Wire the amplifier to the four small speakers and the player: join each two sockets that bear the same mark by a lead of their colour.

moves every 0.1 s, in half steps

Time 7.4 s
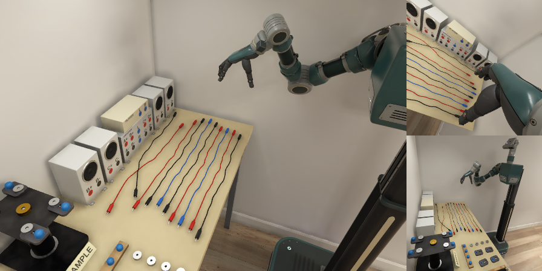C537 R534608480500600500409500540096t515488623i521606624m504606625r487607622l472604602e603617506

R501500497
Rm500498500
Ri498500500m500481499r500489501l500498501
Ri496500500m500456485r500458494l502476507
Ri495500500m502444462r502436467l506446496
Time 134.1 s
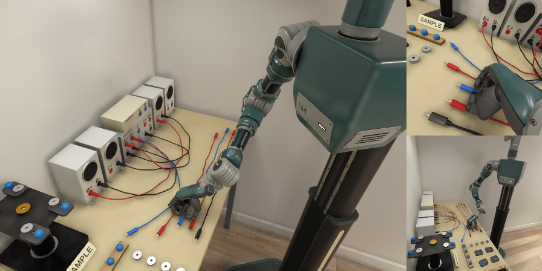C537 R490694393485592464406498535009t518530606i517565608m506543574r490540566l479539559e557625472

R496506480
R496502483
R498502489500500500500
hold
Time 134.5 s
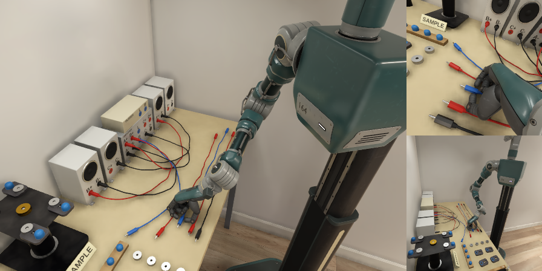C537 R489694391485592463406499535009t518530606i518564608m506543574r490540566l479539559e557626469

R502500499t500499500
hold
hold
hold
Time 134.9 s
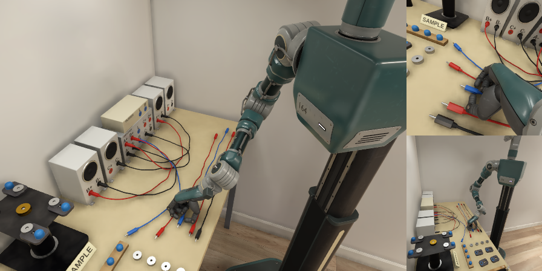C537 R489694391485592463406498535010t518529606i518564608m506543574r490540566l479539559e557626469

R502502499t500503500i501497500
Rt500505500i501495500
R500502497
Ri500495500
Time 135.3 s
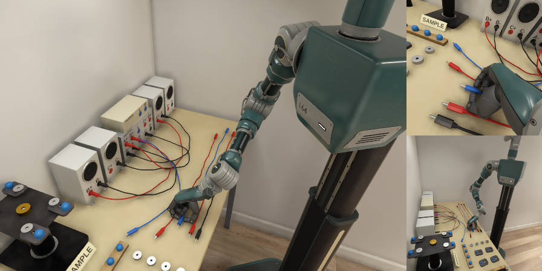C537 R489694391485592463406498535004t518533606i518560608m506543574r490540566l479539559e557626469

Ri500495500
R502498499t499502500i500495500
R502490499t500499500i500498499
R500476503t500504498i501494497m500500498r500501498l500500499
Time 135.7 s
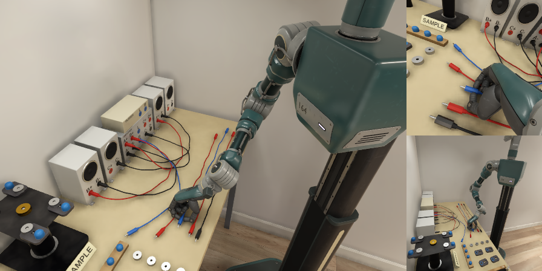C537 R489693391485592463406498535003t517533607i518558608m506543574r490540566l479539559e557626470

R495454512500506500500t501507497i502492496m500500497r500500497l500500497e490486522
R490436525499514498500t501505498i501495498m500500497e490480528
R484430543499524496500m500500497r500500497e495478528
R482434558499532496500m500500497r500500497l501501498e502476530
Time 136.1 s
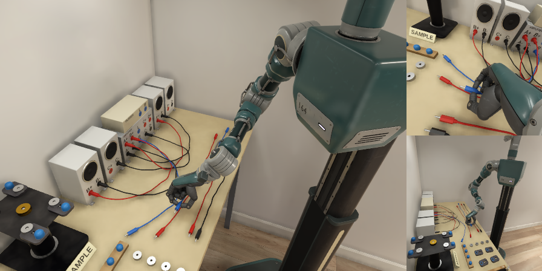C537 R486680398482592465411501546001t518534606i519556608m507543570r491540563l479539557e556623474

R482448568499536496500m500500497l501501498
R482460571497536497500t500505497i501495497m500500497r500500497l501501498
R483472573497538497500t500506497i501494496m500500497l500500498
R485476571497538497500t500504498i501496498m500500497r499500497l500500498e507482520
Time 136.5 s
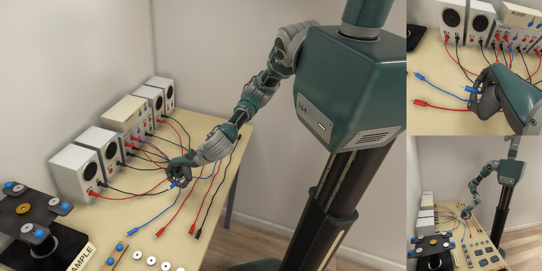C537 R482673413476592468426504567001t517534606i519556608m507543566r491540560l479540554e557619479

R487484570496538495500m500500497l500500498e506484519
R485488568496538495500m500501498r500501498l500501498e507488515
R487492570497540497500e509492511
R487492567497540497500e508492509
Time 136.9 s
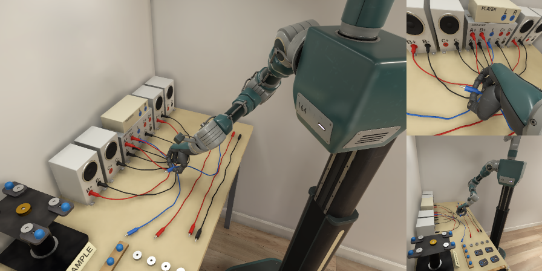C537 R479670427470591473447508585002t517534606i519557608m507544564r491541557l479541552e559616482

R488494566496540498500r499502499l500501500e508494506
R485496566496538498500
R485498566496538498500
R484498567496540498500
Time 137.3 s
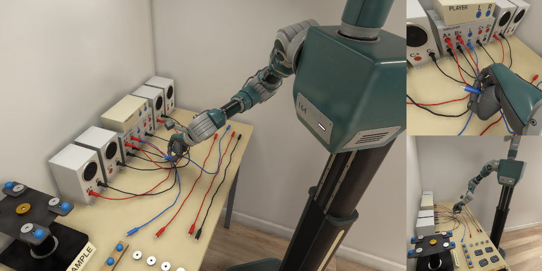C537 R475670442464591478472512595002t517534606i519557608m507544564r490542557l478542552e561616483

R482498568496540498500e499502498
R480498568496538498500e494500500
R474500568497538500500e490502495
R472502569496538501500e488506492
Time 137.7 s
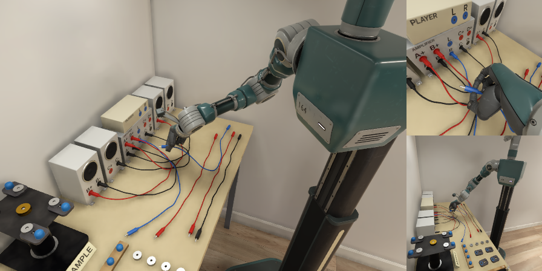C537 R470670456460591486500515599002t517534606i519557608m507544564r490542557l478542552e560616482

R465504570496538501500e481510490
R459504572496538501500e473510487
R451508572496536501500e462510483
R444510567497532500500i500495497
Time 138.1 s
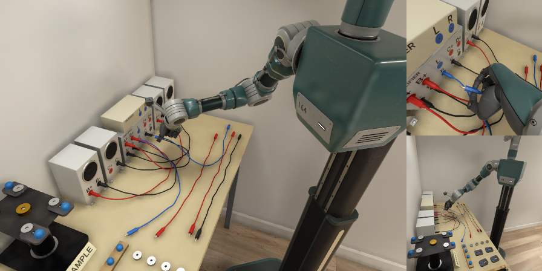C537 R461671472457590493525519595002t517534606i519557608m507544564r490542557l478542552e555618479

R439514555498524501500
R442512543498516501500t501505498i501494497m500501499l500500499
R457510527t501506497i502493496r500501499
R473506515t501507497
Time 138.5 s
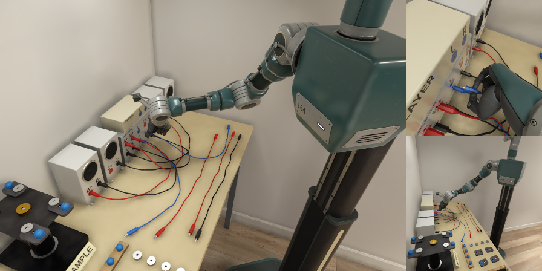C537 R450674480456590496534520592002t518534606i519556608m507545563r490543556l478542551e545620475

R490502506t501508496i501492495
Rt500505498i500495497
Rt500503498i500496498
hold
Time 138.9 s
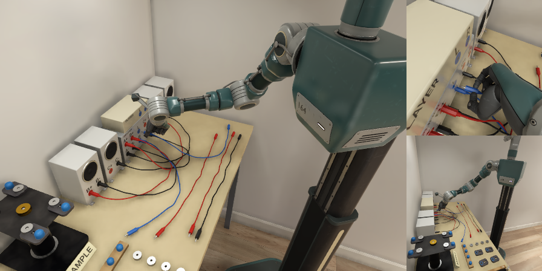C537 R449674481456590496534520592002t517534606i519557608m507545563r490543556l478542551e543620475

hold
Rl501500501
R503498497
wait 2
R496498501500504497500
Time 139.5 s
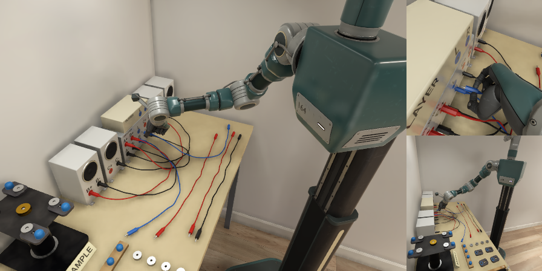C537 R449674481456590497534520592002t517534606i519557608m507545563r490543556l478542551e543620475

R489500502499508496500
R486498502
R490500501
R496498501
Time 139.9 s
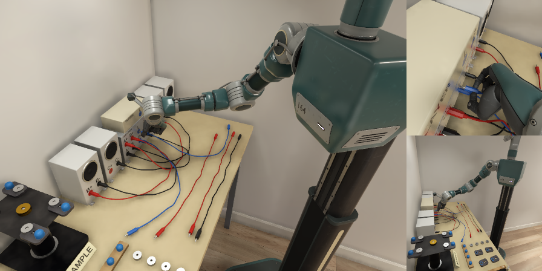C537 R446674482458591497538520590002t517534606i519557608m507545563r490543556l478542551e540620473

R498498501
hold
R500498500
hold
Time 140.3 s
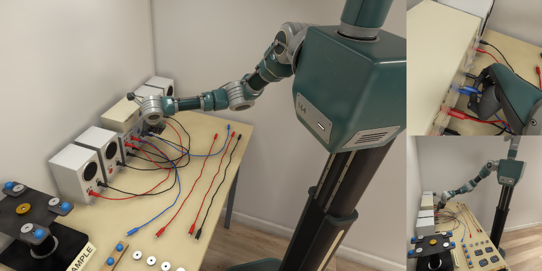C537 R446674482458591497537520591002t517534606i519557608m507545563r490543556l478542551e539620473

hold
R496496498t501504498i501494497m500499501r500499501
R489496499t501509495i502490494m500499502l500499501
R486496499t502514492i503486491m500500501
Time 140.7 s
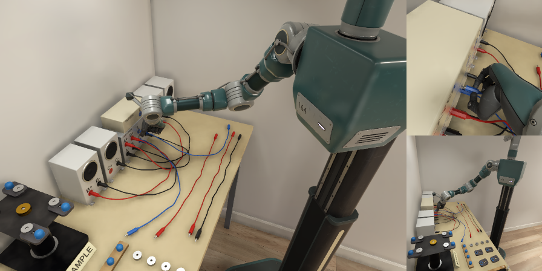C537 R445674482458591498538520590001t517535606i519557607m507544564r490542557l478541552e538620472

R486496502t502518490i503483488
R481494503t504520488i504480486m500501499r500501499l500501499
R481496503t504522486i505478484m500500499
R479494503t505524484i506476481
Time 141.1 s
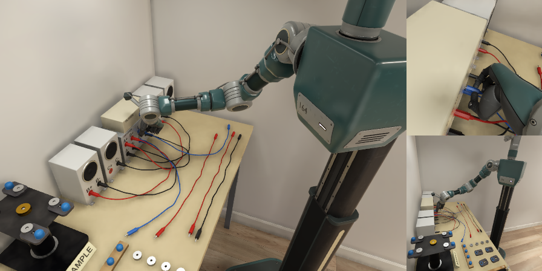C537 R444674482458591498538520590000t516536605i519557607m507545563r490543557l478542551e536620471

R476492505t506526482i507474479m500500499
Rr500500499e481490503
Rt507526482
R487494501
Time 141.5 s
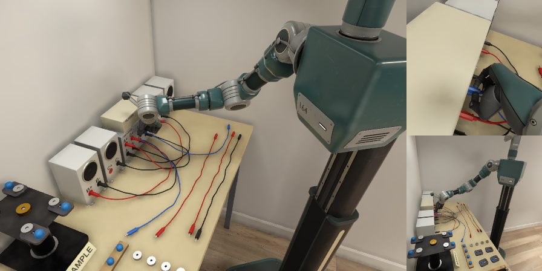C537 R442674483458591498538520590000t514537605i518557608m507545563r490543556l478542551e534619471

hold
hold
R499496498t505520487i505478485
R509496498t502507496i502491496
R510498496t500499500i500501500
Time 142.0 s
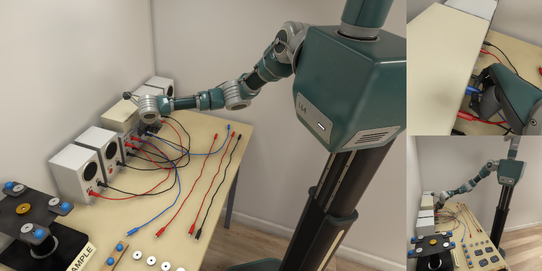C537 R442674483457590498538520590000t515536605i519557608m507545563r490543556l478542551e535619472

R510496496
R510490496t499498499i499502499
R517482496t499498499i499501499
R537478481502496499500t499494500i499505499m500499502r500499501l500499501
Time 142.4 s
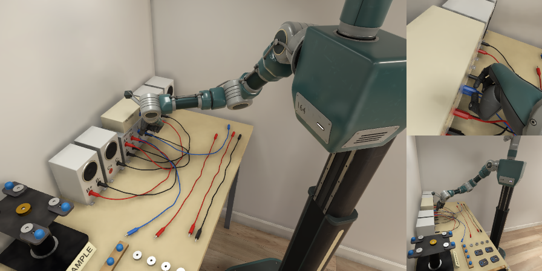C537 R445672482458591497537520591004t514534605i518560608m507545563r490543556l478542551e537619473

R559478462502492499500t501495501m500499505r500499502l500500503
R580484436503478500500t503497501m500498507r500498506l500499504
R587486414504464499500t503499501m500499507r500499504l501497504e573492532
R584494401504454499500m500500506r500498504l501498505e564486532
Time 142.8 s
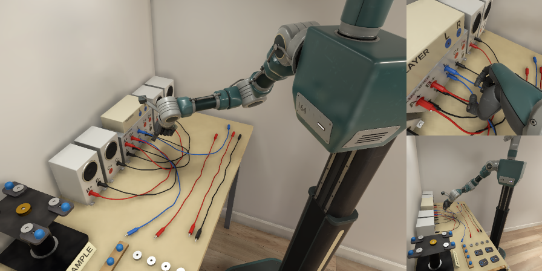C537 R460669468459591492520517596010t517529606i518565608m507543570r490541561l478540556e550619478

R574500399506450500500r500498503l501500503e551486525
R563506398507446499500m500500503r500499503l500500503e540488518
R558508399507444499500e530488516
R553510399507444502500r500500502e522488513
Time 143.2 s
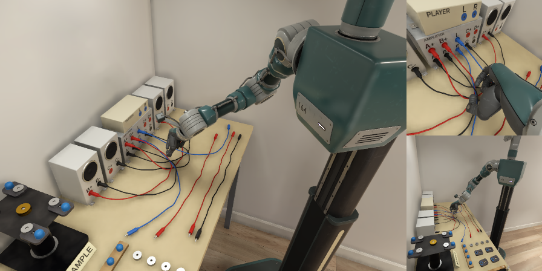C537 R473670447464592482483512598010t517529606i518565608m507543574r490539564l478539559e558617482

R548512400505444503500r500500502l501500501e515492511
R544514401505442503500e508494506
R543516400505442503500r500501501e504498502
R544516398505444506500e503500497
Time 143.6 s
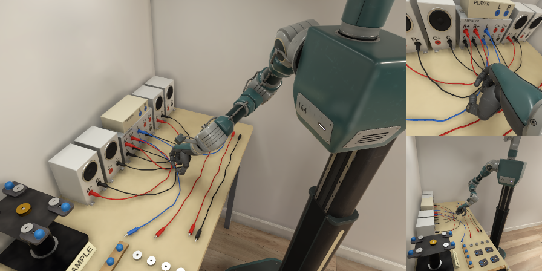C537 R482673426471592474445507583010t517529606i518565608m507543574r490540566l479539560e560616482

R547520398505444506500e500506494
R548522397504444505500e502510490
R553526396502446506500e503514485
R557530395502448506500e504520478
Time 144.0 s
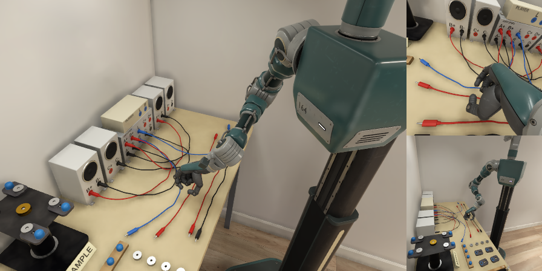C537 R493678405479592467417502556010t517529606i518565608m507543574r490540566l479539560e561619479

R563536395502452506500e508524472
R563538405501464504500e514528464
R560538419500476503500e518526463
R547532444498486501500
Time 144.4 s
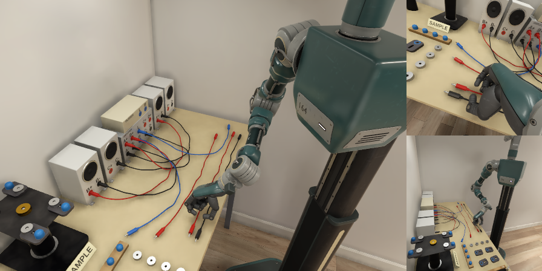C537 R505686386485592464407499536010t517529606i518565608m507543574r490540566l479539560e563625472

R531522468
R515512487
R506504495
hold
hold
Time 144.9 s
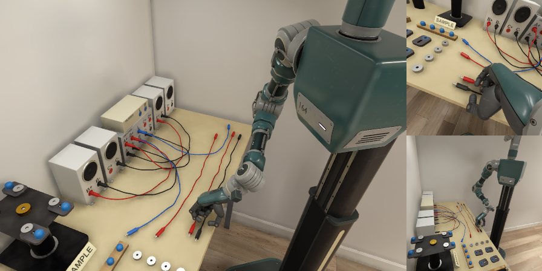C537 R508688384485592463406499534010t517529606i518565608m507543574r490540566l479539560e566627469

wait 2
R500502500
hold
R499500498
R499500498
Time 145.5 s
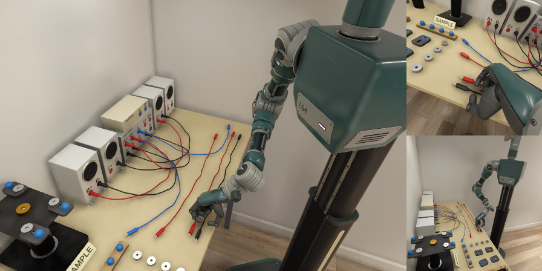C537 R507688384485592463406499534010t517529606i518565608m507543574r490540566l479539560e565626469

hold
R500502500
R495512504
R490526506
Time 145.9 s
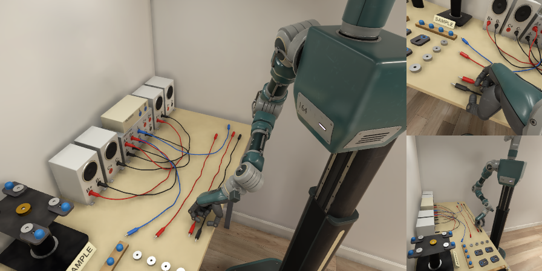C537 R506690385485592463406499534010t517529606i518565608m507543574r490540566l479539560e565626469

R491530505
R496526498
R497516487501500502500
R493506474
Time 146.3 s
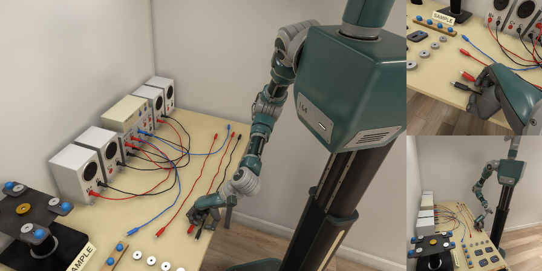C537 R505694384485592464406498534009t517529606i518564607m507543574r490540566l479539560e565627467

R491502465i500500501
R491502465e486514478
R496502477
hold
